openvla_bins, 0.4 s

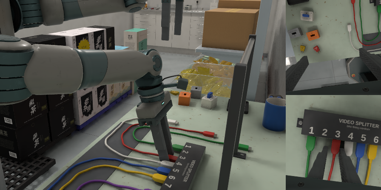R 65 165 734, 23 94 26, -41 34 -85, 28. L 102 -216 942, -1 93 36, -40 32 -86, 128. Camera 1256, 1 -93 -36

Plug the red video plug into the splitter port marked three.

130 111 126 128 126 129 41 128 128 127 128 128 128 255
